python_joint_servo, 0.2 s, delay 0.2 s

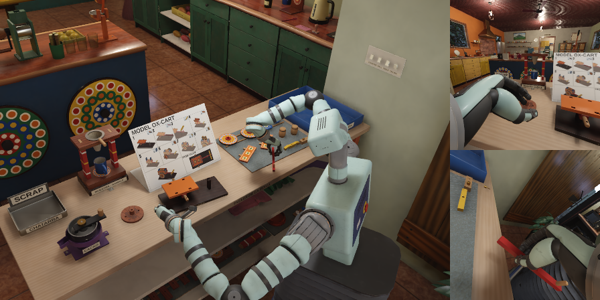R joints 112 71 -111 101 -110 130 -23, 425 -333 930, 0 -12 -99, -93 -36 4, 7, tips 12 30 105, 17 50 105, 3 51 106. L joints 34 66 -14 103 81 -39 62, 608 279 980, 33 -71 -62, -94 -21 -25, 19, tips 13 -23 105, 18 -56 106, 4 -55 105. Torso joints 193. Base. Camera -68 1143 2088, 36 -71 -60, -88 -48 4
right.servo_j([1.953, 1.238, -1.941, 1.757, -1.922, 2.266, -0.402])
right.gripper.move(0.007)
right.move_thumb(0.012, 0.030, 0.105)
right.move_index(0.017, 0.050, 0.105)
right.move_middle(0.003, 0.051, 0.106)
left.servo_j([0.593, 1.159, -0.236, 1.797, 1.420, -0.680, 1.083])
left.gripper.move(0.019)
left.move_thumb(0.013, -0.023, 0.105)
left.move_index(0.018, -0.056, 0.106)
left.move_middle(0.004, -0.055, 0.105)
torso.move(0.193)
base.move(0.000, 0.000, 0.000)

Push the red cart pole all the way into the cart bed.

right.servo_j([2.028, 1.082, -1.977, 1.727, -1.980, 2.273, -0.597])
right.gripper.move(0.000)
right.move_thumb(0.014, 0.038, 0.102)
right.move_index(0.017, 0.044, 0.104)
right.move_middle(0.003, 0.050, 0.105)
left.servo_j([0.926, 0.983, -0.452, 1.585, 1.547, -0.864, 1.046])
left.gripper.move(0.020)
left.move_middle(0.004, -0.055, 0.106)
